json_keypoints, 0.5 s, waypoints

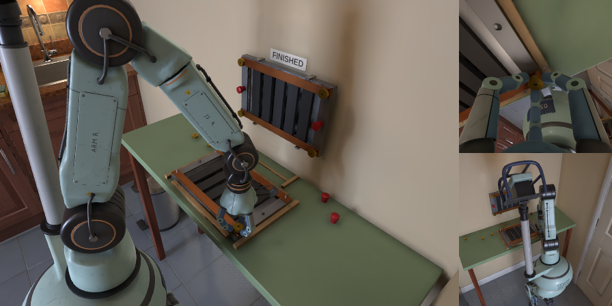R 271 -111 46, 0 0 -100, -88 -48 0, 26, tips 0 -21 146, 18 11 147, -19 10 146. Base. Camera -67 -503 677, 50 63 -59, 78 -63 -2
{"arm": {"points": [271.6, -110.6, 165.7, 291.6, -99.4, 45.6, 250.9, -121.9, 45.8], "thumb": [0.0, -21.4, 146.0], "index": [17.8, 10.7, 146.5], "middle": [-18.9, 10.3, 146.4]}, "base": [0.0, 0.0, 0.000]}

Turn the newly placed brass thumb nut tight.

{"arm": {"points": [271.3, -110.2, 165.7, 268.5, -85.8, 45.6, 274.1, -135.5, 45.8], "thumb": [0.0, -22.7, 146.0], "index": [19.6, 11.7, 146.6], "middle": [-20.0, 11.6, 146.4]}}
